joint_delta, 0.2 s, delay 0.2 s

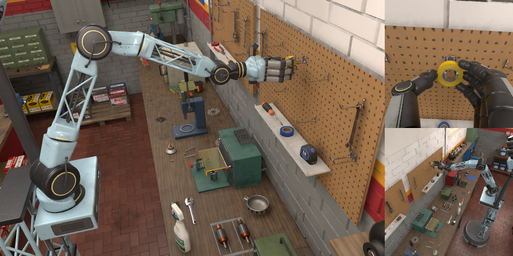R joints -35 29 -32 94 11 -25 96, 1000 141 928, 100 1 -7, 1 -100 0, 55, tips 0 -37 176, 30 29 177, 0 41 178, -30 28 177. Torso joints 955. Camera 439 -1030 1476, 11 83 -54, 98 -20 -10

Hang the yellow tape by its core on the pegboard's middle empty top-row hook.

R505514504506504446507485t500511498i500498499m500483497r500500500
